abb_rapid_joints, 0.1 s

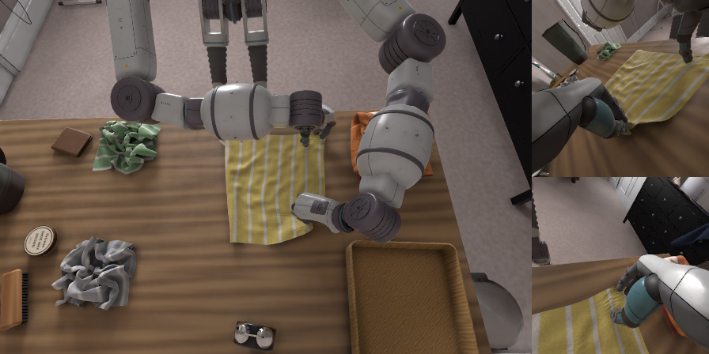R joints 88 1 -82 90 82 -78 -50, 487 296 811, 10 -11 -99, -69 71 -15, 43, tips 22 27 153, 30 89 155, 6 91 155. L joints 91 43 -68 69 110 -87 -90, 765 269 839, -2 -3 -100, 35 94 -3, 0, tips 21 -48 154, 30 -63 154, 11 -63 156. Torso joints 443. Base. Camera 1000 196 1641, -41 -6 -91, -1 100 -6
T_ROB_R: MoveAbsJ [87.9,0.9,-82.5,89.8,82.5,-77.5,-49.7], vmax, fine, tool0;
T_ROB_R: g_MoveTo 43.0;
T_ROB_R: Set_thumb [21.7,27.0,153.2];
T_ROB_R: Set_index [30.1,89.5,154.9];
T_ROB_R: Set_middle [5.7,91.2,155.0];
T_ROB_L: MoveAbsJ [90.7,42.9,-67.6,68.7,110.1,-86.7,-90.1], vmax, fine, tool0;
T_ROB_L: g_MoveTo 0.0;
T_ROB_L: Set_thumb [20.8,-48.1,154.0];
T_ROB_L: Set_index [30.3,-62.9,154.5];
T_ROB_L: Set_middle [11.1,-62.9,155.8];
Set_torso [443.4];
Set_base [0.0,0.0,0.0];

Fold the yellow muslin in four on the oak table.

T_ROB_R: MoveAbsJ [86.4,1.5,-80.9,88.2,85.4,-76.6,-54.1], vmax, fine, tool0;
T_ROB_R: g_MoveTo 42.2;
T_ROB_R: Set_thumb [21.6,27.1,153.2];
T_ROB_R: Set_index [30.3,89.4,154.2];
T_ROB_R: Set_middle [5.7,89.8,154.5];
T_ROB_L: MoveAbsJ [90.5,43.0,-67.7,68.8,110.0,-87.0,-90.2], vmax, fine, tool0;
T_ROB_L: Set_thumb [26.0,-89.2,134.3];
T_ROB_L: Set_index [28.1,-40.5,142.7];
T_ROB_L: Set_middle [6.6,-48.3,147.3];
